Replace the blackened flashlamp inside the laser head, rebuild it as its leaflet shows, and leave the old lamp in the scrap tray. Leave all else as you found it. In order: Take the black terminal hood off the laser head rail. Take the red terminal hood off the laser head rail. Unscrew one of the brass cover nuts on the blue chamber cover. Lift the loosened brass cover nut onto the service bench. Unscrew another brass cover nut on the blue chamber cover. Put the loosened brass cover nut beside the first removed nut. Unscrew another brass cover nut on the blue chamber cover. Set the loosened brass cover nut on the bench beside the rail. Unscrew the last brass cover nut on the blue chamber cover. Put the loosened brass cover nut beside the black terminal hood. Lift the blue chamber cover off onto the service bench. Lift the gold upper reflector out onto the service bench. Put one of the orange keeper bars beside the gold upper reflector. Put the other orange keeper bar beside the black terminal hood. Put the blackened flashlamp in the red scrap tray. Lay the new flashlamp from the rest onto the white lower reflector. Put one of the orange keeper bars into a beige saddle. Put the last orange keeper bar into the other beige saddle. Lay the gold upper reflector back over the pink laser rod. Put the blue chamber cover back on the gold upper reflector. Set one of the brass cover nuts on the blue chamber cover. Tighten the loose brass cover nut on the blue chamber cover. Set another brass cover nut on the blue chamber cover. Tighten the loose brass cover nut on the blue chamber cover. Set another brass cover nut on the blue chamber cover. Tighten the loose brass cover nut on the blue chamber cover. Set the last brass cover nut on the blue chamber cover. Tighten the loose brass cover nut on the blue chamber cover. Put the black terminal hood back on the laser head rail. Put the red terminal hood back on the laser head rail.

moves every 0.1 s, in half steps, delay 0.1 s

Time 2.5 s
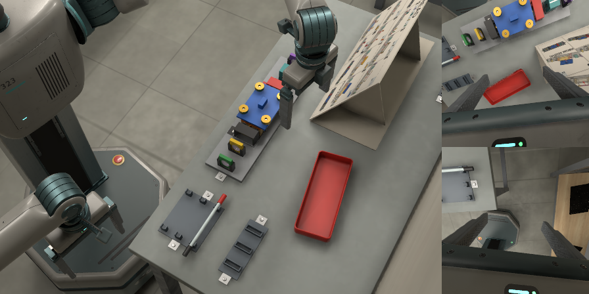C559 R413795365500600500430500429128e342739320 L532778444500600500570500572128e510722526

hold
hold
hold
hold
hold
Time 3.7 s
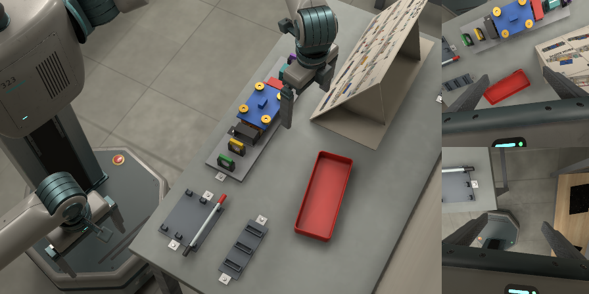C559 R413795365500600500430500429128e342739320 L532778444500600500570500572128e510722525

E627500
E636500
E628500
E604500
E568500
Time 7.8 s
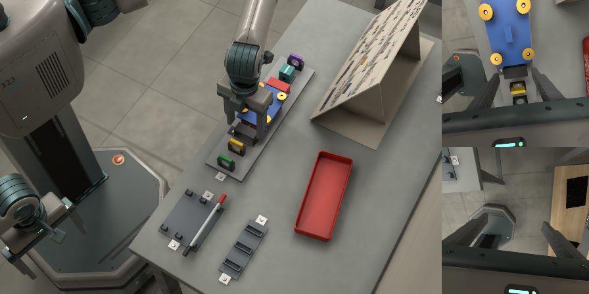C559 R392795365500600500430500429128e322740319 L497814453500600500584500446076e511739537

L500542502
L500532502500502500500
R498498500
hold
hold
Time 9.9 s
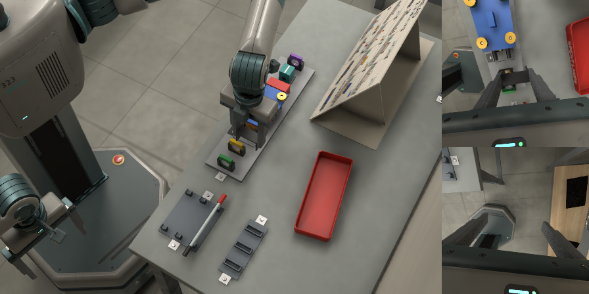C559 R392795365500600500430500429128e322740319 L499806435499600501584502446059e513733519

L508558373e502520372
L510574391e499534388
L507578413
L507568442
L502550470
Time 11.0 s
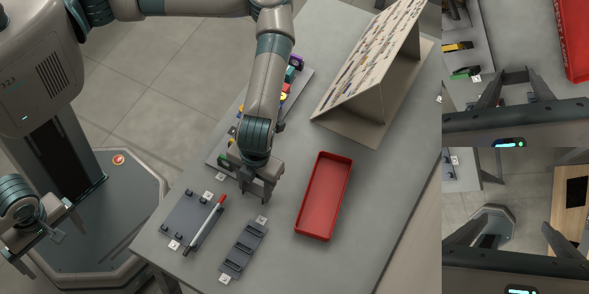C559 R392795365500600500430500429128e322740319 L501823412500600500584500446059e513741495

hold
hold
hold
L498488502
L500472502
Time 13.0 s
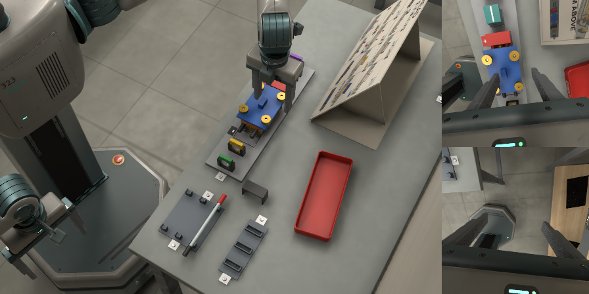C559 R392795365500600500430500429128e322740319 L517806473500600499585500447076e503740558

L523522613
L515534581
L509538548
L503530522
L500518508
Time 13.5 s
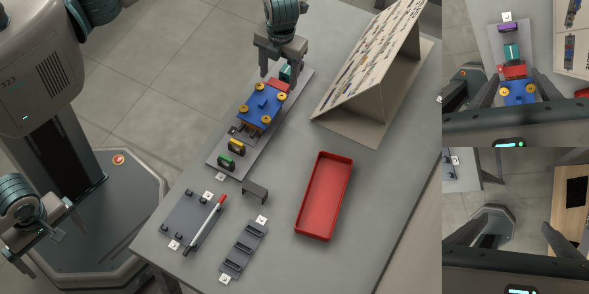C559 R392795365500600500430500429128e322740319 L520812490500600500585500447076e496746571

hold
hold
hold
L496514498
L494530498
L494540498
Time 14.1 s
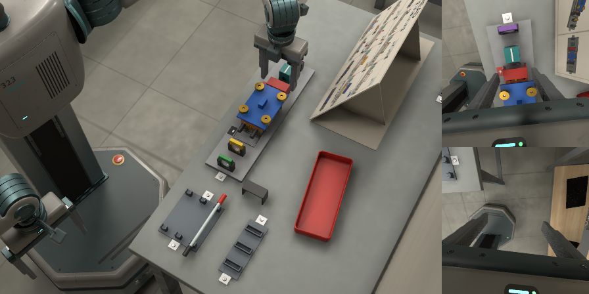C559 R392795365500600500430500429128e322740319 L520814490500600500585500447076e496747571

L496536500
L498522500
hold
hold
hold
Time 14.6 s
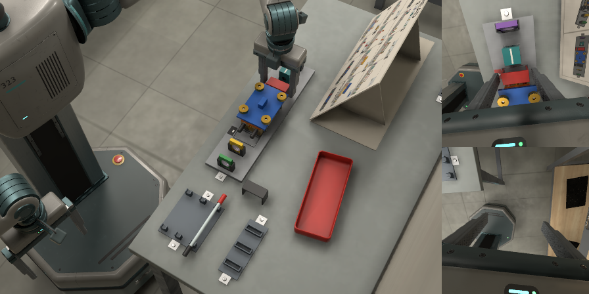C559 R392795365500600500430500429128e322740319 L520820490500600500585500447076e496748571

L498498500500500500474
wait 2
L496498500
L496496500
L496482500
L496462500
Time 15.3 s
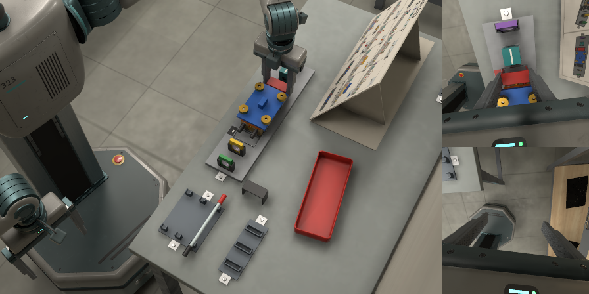C559 R392795365500600500430500429128e322740319 L520820490500600500585500447059e496748571

L498432500
L498416504
L505422516
L514444535
L528470566
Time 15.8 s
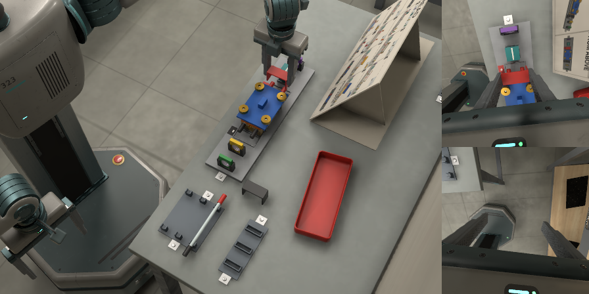C559 R392795365500600500430500429128e322740319 L521807492500600500585500447059e495746573

L540488594
L549496615
L554500625
L556506627
L553518623
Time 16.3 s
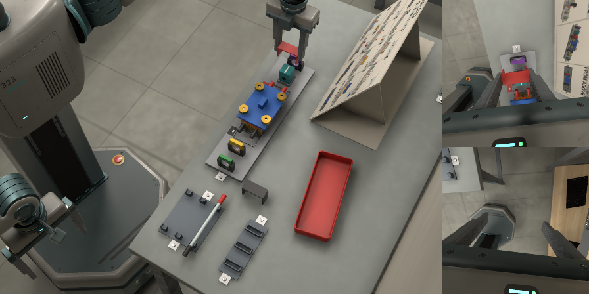C559 R392795365500600500430500429128e322740319 L531806513499600499585500447059e485750584

L544546606
Re502502498 L535570584e470520530
L521580553
L512574527
L503556510
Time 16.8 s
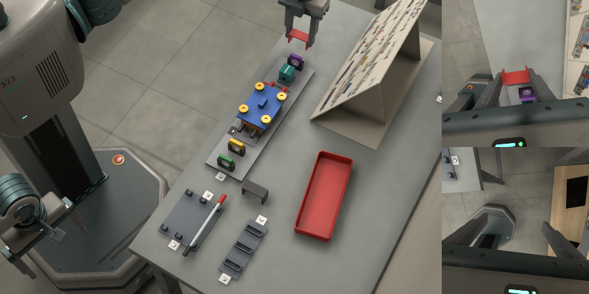C559 R392795365500600500430500429128e322740319 L538818529499600500585501447059e479753590

L498538504
L496518500
hold
hold
hold
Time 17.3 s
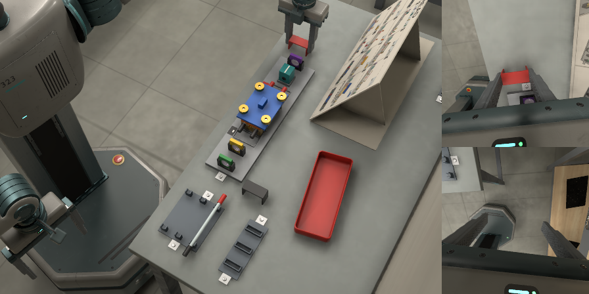C559 R392795365500600500430500429128e322740319 L538823530500600500585500447059e479753591

L498498500500500500513
hold
L498498500
hold
L496494500
L498482500
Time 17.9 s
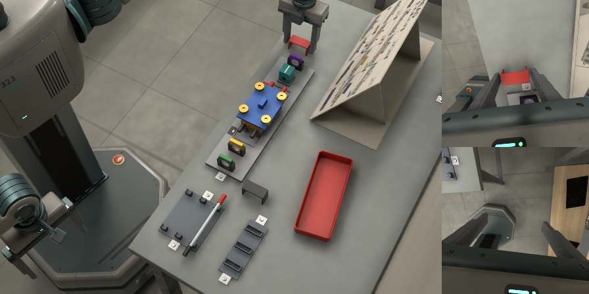C559 R392795365500600500430500429128e322740319 L538824530500600500585500447072e479753591

L496464498500502500500
L494436494500510500500
L487414487500524500500
L474418466500558500500
L459434444500592500500
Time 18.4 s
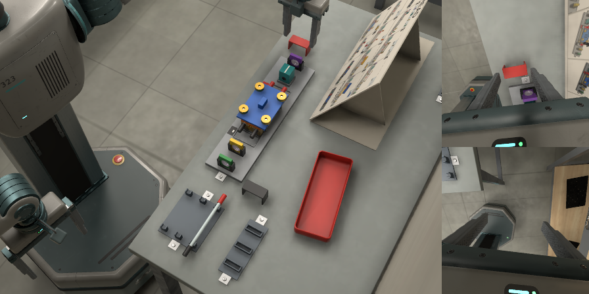C559 R392795365500600500430500429128e322740319 L537812528500600500578500437072e479752590

L443462419500622500500
L430482402500636500466
L423492392500642500500
L419498389500642500500
L419498389500642500500
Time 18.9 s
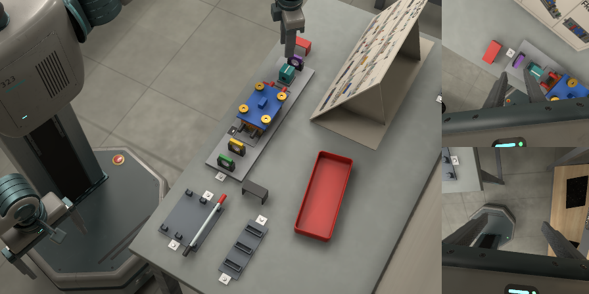C559 R392795365500600500430500429128e322740319 L524807509500600500497500400038e486749584

L419498389500642500500
L424498394500642502500e550474433
L430498404498636502500e546472435
L443502425498614502500
L461506450498584502500
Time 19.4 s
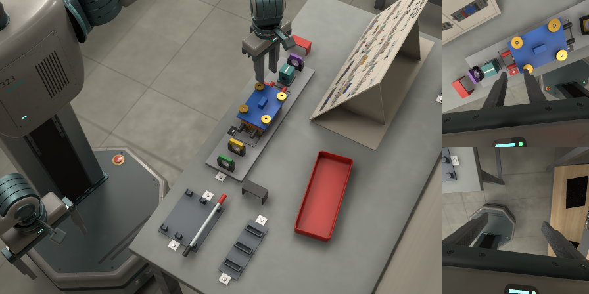C559 R392795365500600500430500429128e322740319 L510808488500600500416500446038e495745572

L476506473500550500500
hold
hold
hold
hold
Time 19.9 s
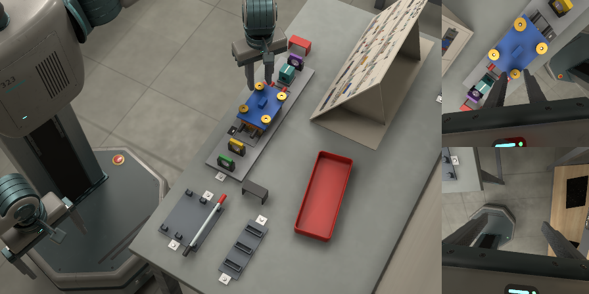C559 R392795365500600500430500429128e322740319 L507809485500600500406500465038e497744569

L498508500498502500500
L498516500498506500500
L498522502500508502500
L498520502500508500500
L498514500500506500500
L498506500500504500475
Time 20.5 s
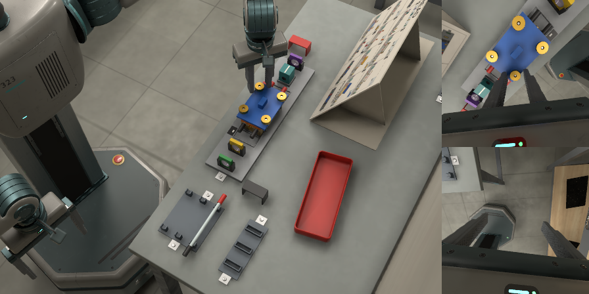C559 R392795365500600500430500429128e322740319 L507813485500600500405500469038e497745569

hold
L498498500500500500500
hold
L498498500500492500500
L498498500500452500500
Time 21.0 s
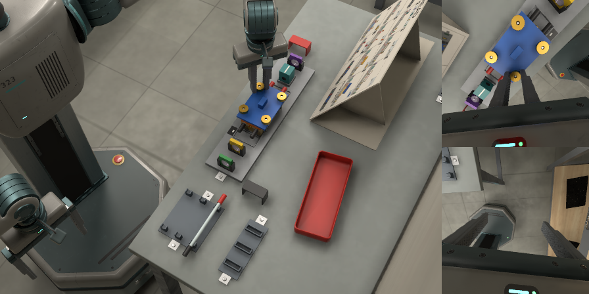C559 R392795365500600500430500429128e322740319 L507813485500600500405499470024e497745569

L498498500500406500500
L498498500500370500500
L498498500500354500500
L498498500500350500500e500496500
L498498500500348500500
